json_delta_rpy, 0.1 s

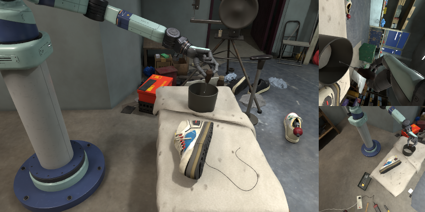R 771 15 620, 23 -83 -50, 97 23 5, 23, tips 15 27 124, 24 65 126, 7 66 125, -10 42 56, -22 42 51. Camera 534 -874 1051, 2 83 -56, 100 -3 0

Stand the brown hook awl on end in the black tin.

{"arm": {"position": {"x": -1.0, "y": 0.7, "z": -15.2}, "grip": 0.09}}
